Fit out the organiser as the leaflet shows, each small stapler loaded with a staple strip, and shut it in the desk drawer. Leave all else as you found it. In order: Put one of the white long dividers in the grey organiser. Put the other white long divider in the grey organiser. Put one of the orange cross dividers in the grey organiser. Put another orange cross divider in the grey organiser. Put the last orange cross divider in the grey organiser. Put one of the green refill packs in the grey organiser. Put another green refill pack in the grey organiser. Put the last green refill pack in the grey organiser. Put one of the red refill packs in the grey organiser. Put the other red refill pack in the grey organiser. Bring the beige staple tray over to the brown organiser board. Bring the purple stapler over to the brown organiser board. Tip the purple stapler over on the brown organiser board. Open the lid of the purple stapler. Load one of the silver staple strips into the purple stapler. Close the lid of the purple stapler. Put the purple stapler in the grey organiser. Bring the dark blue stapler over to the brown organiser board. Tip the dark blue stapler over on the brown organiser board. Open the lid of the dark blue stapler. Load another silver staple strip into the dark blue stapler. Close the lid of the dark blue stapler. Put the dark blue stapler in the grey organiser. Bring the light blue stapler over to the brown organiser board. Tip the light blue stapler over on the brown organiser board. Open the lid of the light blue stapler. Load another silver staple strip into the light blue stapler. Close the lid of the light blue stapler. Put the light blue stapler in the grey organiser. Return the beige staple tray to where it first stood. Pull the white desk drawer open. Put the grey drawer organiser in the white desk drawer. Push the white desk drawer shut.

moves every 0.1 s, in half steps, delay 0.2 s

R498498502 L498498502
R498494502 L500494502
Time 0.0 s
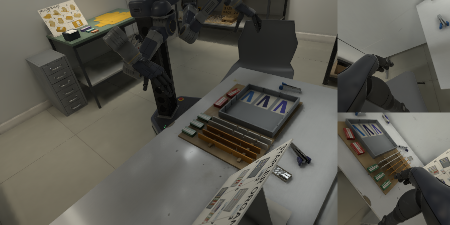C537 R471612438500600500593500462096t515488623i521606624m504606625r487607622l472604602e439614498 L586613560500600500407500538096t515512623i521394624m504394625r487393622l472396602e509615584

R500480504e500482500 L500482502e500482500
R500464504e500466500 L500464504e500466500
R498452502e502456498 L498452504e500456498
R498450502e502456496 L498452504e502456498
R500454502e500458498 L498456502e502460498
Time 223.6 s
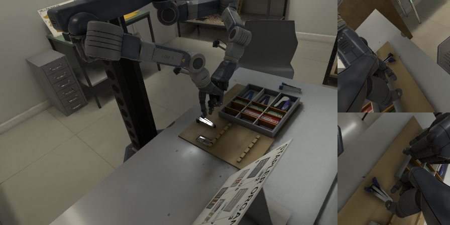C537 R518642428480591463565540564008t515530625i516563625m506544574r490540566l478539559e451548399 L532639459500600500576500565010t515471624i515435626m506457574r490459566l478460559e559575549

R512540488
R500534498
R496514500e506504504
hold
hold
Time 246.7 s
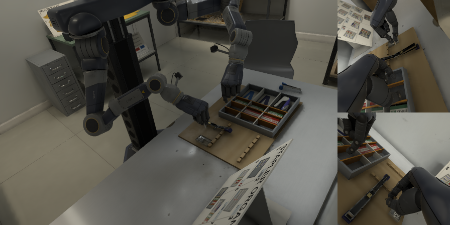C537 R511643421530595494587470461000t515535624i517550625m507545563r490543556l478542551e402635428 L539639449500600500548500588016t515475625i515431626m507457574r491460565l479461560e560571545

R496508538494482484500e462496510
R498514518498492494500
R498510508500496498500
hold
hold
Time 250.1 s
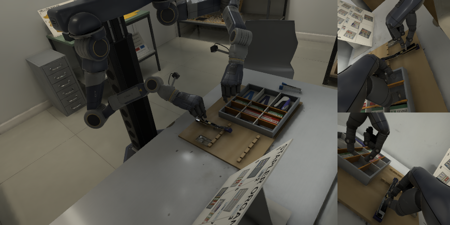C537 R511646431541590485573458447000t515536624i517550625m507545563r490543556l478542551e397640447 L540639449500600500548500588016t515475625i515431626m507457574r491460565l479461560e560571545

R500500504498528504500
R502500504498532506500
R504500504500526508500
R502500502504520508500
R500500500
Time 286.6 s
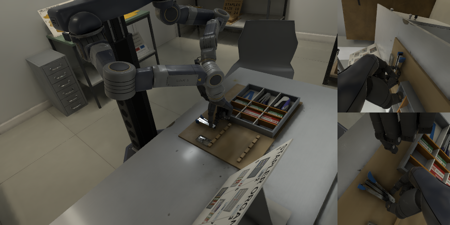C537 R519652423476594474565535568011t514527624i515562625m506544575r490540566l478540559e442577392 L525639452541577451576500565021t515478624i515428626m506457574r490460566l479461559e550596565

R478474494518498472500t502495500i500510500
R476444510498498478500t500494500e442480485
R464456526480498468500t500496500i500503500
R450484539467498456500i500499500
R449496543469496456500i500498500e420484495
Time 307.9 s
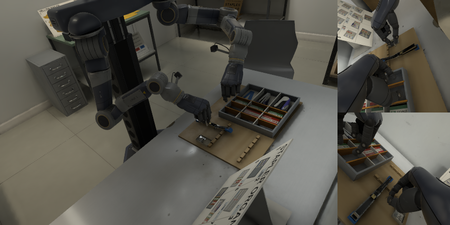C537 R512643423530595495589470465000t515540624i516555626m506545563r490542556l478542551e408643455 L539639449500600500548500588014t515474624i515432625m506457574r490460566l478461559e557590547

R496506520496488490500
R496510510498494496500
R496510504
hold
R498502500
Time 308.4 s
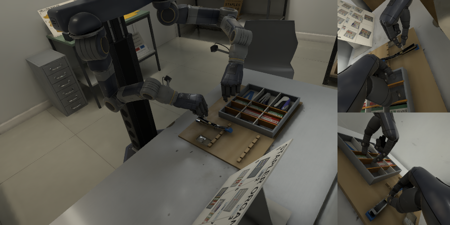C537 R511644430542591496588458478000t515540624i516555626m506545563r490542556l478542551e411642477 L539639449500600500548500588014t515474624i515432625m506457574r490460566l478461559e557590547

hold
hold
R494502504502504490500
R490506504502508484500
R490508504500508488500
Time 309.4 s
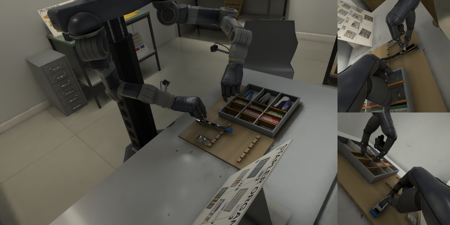C537 R510646430550587494583451474000t515540624i516555626m506545563r490542556l478542551e411638490 L539639449500600500548500588014t515474624i515432625m506457574r490460566l478461559e557590547

hold
hold
Re492506486
Re480510474
Re478510468
Re480508470
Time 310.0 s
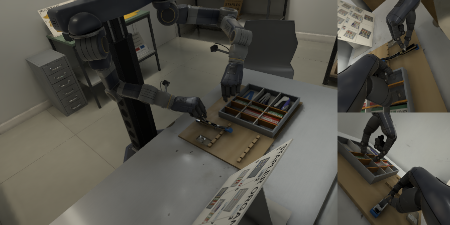C537 R510646430550586494583450474000t515540624i516555626m506545563r490542556l478542551e410638489 L539639449500600500548500588014t515474624i515432625m506457574r490460566l478461559e557590547

Re482506472
Re482506472
Re484506474
Re488504478
hold
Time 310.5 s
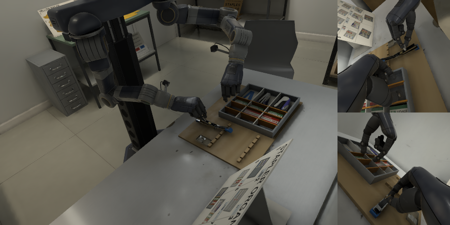C537 R510646430550586494583450474000t515540624i516555626m506545563r490542556l478542551e403641481 L539639449500600500548500588014t515474624i515432625m506457574r490460566l478461559e557590547

Re494502486
R498500502
hold
R498502502498508502500
R500502504498522504500
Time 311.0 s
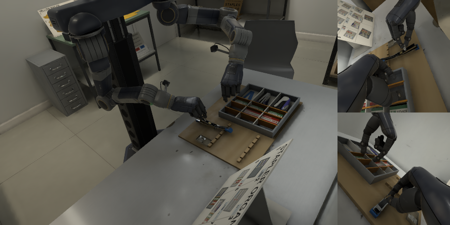C537 R510646430550586494583450474000t515540624i516555626m506545563r490542556l478542551e402641478 L539639449500600500548500588014t515474624i515432625m506457574r490460566l478461559e557590547

R500498506498530502500
R500498506496528500500
R500500504496522500500
R500500504498520502500
R500500504498522504500
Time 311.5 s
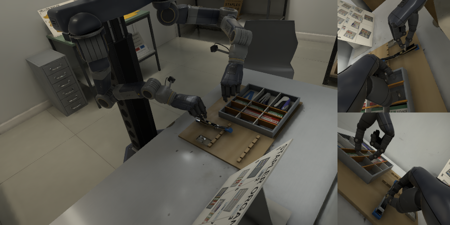C537 R510646431546587483577451460000t515540624i516555626m506545563r490542556l478542551e400640482 L539639449500600500548500588014t515474624i515432625m506457574r490460566l478461559e557590547

R502502504498530504500
R502500504500532506500
R502500502502526508500t502509497i502490496m500500499r499501500e532498514
R502500500502518506500
hold
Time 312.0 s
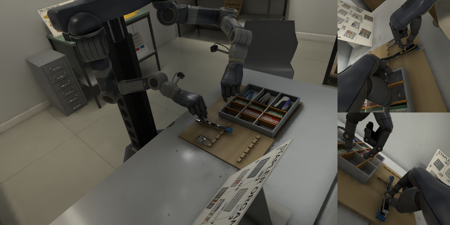C537 R511647432536589472566454441000t515540624i516555626m506545563r490543556l478542551e406638489 L539639449500600500548500588014t515474624i515432625m506457574r490460566l478461559e557590547

R498498500
hold
hold
R498502500t501508498i501491497 Lt500504500i500497500
Rt501507498i501492497
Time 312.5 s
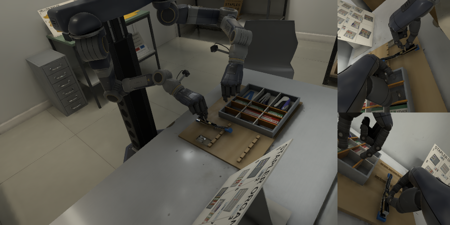C537 R511647431533590470564456437000t515540624i517555625m507545562r490543556l478542551e408638490 L539639449500600500548500588014t515474624i515432625m506457574r490460566l478461559e557590547

Rt501506498i501493498m500500501r500500501
Rt501505499i501495499
R494498502t500502500i500498500r500499500
R492498506t500499500i500501500m500500499r500500499
R490496508t500498499i500502499m500500499
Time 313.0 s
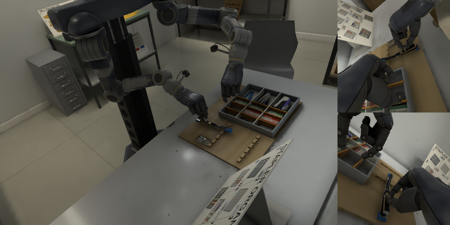C537 R511647431533590470564456437000t515539625i517555626m507545563r490543557l478542551e408638490 L539639449500600500548500588020t515478625i515429625m506457574r490460566l478461559e557590547

R490496508t500497499i499503499
R490498506t500496500i499504500
R490498508t500495500m500499505r500499502l501498502
R490494508t500497500m500499504r500498506l500499503
R492486506m500499507r500499504l500498505
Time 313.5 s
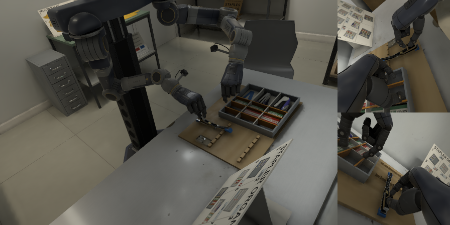C537 R509647433533590470564456437002t515535624i516559625m507545563r490543556l478542551e405636493 L539639449500600500548500588020t515478625i515429625m506457574r490460566l478461559e557590547

R498474498l500499504
R502468494498496502500t500496500i499504500m500501504r500500502l500500502
R498482500486476508500t500489500i499511500m500500502l501500502
R490496510472456512500m500500502r500500502
R486502514464446514500i500506500m499500502r500500502
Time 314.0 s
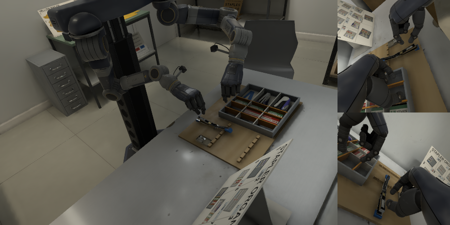C537 R509641434532590470567456440008t515531624i515563626m507544571r490541562l478540557e405638488 L539639449500600500548500588020t515478625i515429625m506457574r490460566l478461559e557590547

R484504512464444514500r500500502l500500502 L494498494
R484504510464444516500m500500502 L485500456498508494500e505494454
R486506510464446516500r500499501 L475502414494518488500e507490414
R486506508464446514500r500499501 L469502396492522486500e501492398
R484506508464444516500 L467502396490522486500e491496398
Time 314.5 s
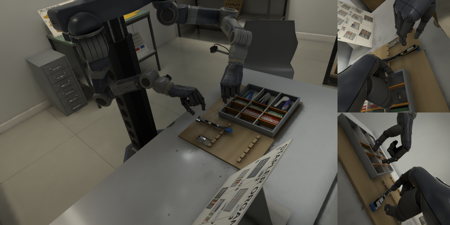C537 R506642437538583459590457497020t515522624i515571626m506544574r490541565l478539560e394638482 L537639442502600498552500585020t515478625i515429625m506457574r490460566l478461559e558589537

R484502510464444516500r500500501 L469504402490522488500e483498404
R484504512464444514500 L471508414490520488500e477504412
R486506510464444516500 L481516446494512492500e481510448
R488508510466448516500 L494522482e490512480
R492518508476462510500 L500516498e496510498
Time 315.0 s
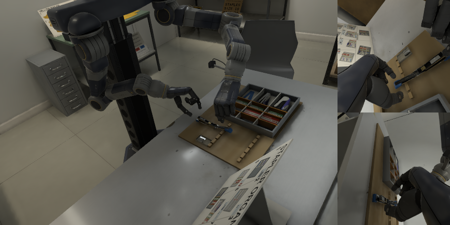C537 R502643439550574455580479556020t515522624i515571626m506544574r490540566l478539560e394640475 L530641415512599489568499573020t515478625i515429625m506457574r490460566l478461559e553589513

R494528506486480506500 Le500502502
R494520504494492504500
R496506502
hold
hold
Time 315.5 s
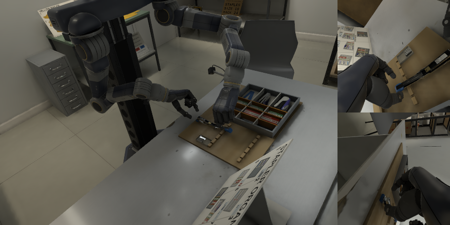C537 R501648440556570457565495576020t515522624i515571626m506544574r490540566l478539560e395640474 L530644414513599489568499573020t515478625i515429625m506457574r490460566l478461559e553589513

hold
R506504496 L500504502
R512510492 L502508502
R516512492 L504508500498500500500
R514512492 L504510500
R512518494500498498500 L504518500
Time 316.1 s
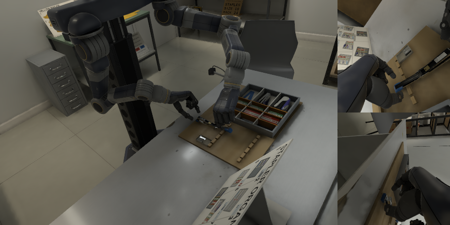C537 R503650439556571457565495576020t515522624i515571626m506544574r490540566l478539560e397641473 L530645414513598488568500573020t515478625i515429625m506457574r490460566l478461559e553591513

R508522494 L502524500
R504514496500500500500 L498518500
hold
hold
Rt501503501i500495500 Lt500494500i500504500
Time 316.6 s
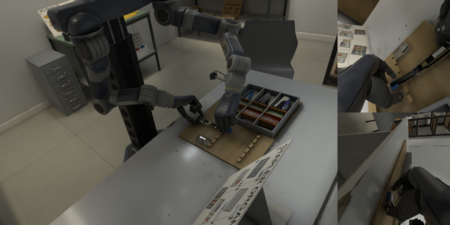C537 R505654437556570457565495576020t514522624i515571626m506544574r490540566l478539560e398642472 L531650414513598488568500573020t515478625i515429625m506457574r490460566l478461559e552593513

Rt501504501i500494500 Li500505500
Rt501505500i500494500 Lt500494500i500505500
Rt501507500i500494500 Lt500495500i500505500
Rt501507500i500494500 Lt500496500i500505500
Rt502507500i501493500 Lt500496500i500505500
Rt502508499i501493499 Lt500499500i500502500
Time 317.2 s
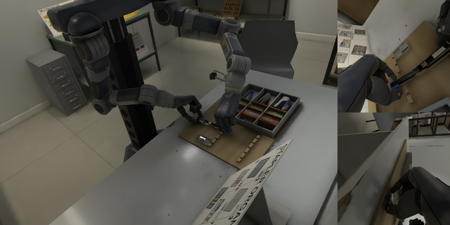C537 R505654437556571457565495576012t514527625i515563626m506544574r490540566l478539560e398642472 L531650414513598488568500573009t515470625i515436626m506457574r490460566l478461559e552593513

Rt502506498i501496498m500500499 Lt500495498i501505498m500500499r500500499l501500499
Rt502509497i501493497m500500497r500500497l501500498 Lt500492497i501507497m500500497r500500497l501500497
Rt502507498i501495498 Li501507498
Rm500500497r500500497l501500497 Lt500492498i501507498m500500497r500500497l500500497
Rm500500497r500500497 Lm500500497r500500497
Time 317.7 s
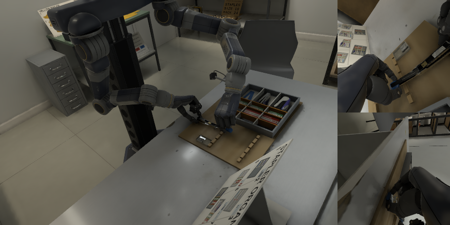C537 R505654437556571457565495576008t514529625i516560625m507544573r490540565l479540559e398642472 L531650414513598488568500573007t515469624i515438625m506456572r490460564l479460557e552593513

Rm500500497r500501498l500500498 Lm500500497r500500497l500500498
hold
Lm500500497r500499497l500499498
L498496502t500492498i501508498m500500497
L496482504502500502500t500491498i501509498m500500497l500499498
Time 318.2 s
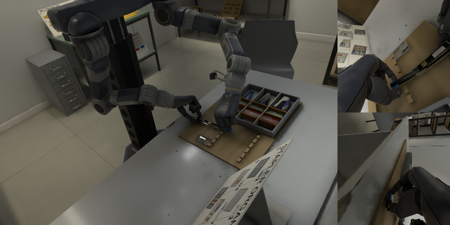C537 R505654437556571457564495576008t514529625i516560625m507544569r490541561l479540556e398642472 L531650414513598488568500573007t515468624i515438625m507456568r490460560l479460554e552593513

L494468506506502504500m500500497r500499498
L488464510508502508500t501491498m500499498l500499498
L484466514508500510500
L478466520510500510500m500499499r499499499e506480500
L474468524512500512500e506480500
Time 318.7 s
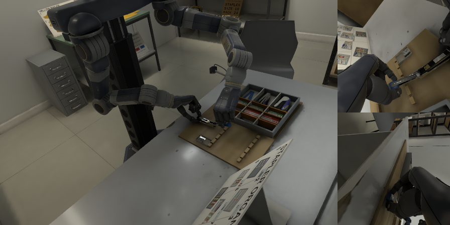C537 R505654438556571457564495576008t514529625i516560625m507544569r490541561l479540556e398641472 L529643416507599493569500573007t515468624i515438626m507455564r490458557l478458551e553590513

L470476528512500512500e504490504
L466482530512500512500e504494508
L464492532512500514500
L464500534512500514500
L466510532512500512500
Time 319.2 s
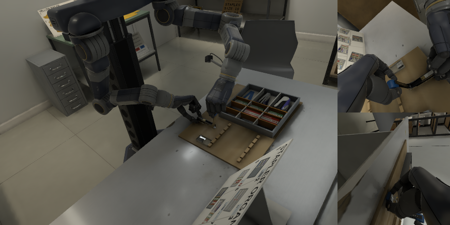C537 R505654438556571457564495576008t514529625i516560625m507544569r490541561l479540556e398641472 L520637424496600504569500573007t515468624i515438626m507455563r490458556l478458551e554587514

L468518530512500512500
L472522526510500510500
L478524520508500508500
L484524516e498510506
L486524514e500508508
